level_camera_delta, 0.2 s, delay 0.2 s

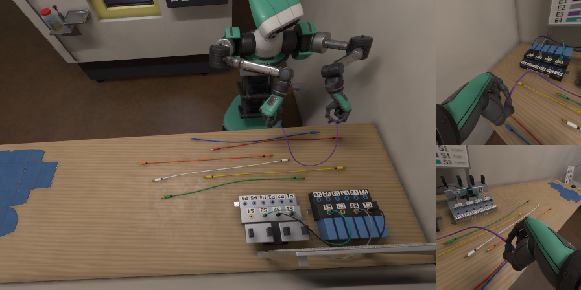R 214 800 492, 22 93 -30, -81 0 -59, 0, tips 17 39 107, 19 51 108, 7 45 63, -10 43 56, -22 42 51. L 467 796 501, -20 92 -32, -85 0 53, 0, tips 18 -39 107, 19 -52 108, 7 -45 63, -10 -43 56, -22 -42 51. Base. Camera 1003, -4 89 45, 100 5 0

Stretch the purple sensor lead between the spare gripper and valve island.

R500501499500500500500t502511493i502490493m500500500r500500500l501499500 L500501499500500500500t501489493i502511493m500500500r500500500l500500500 B549499499
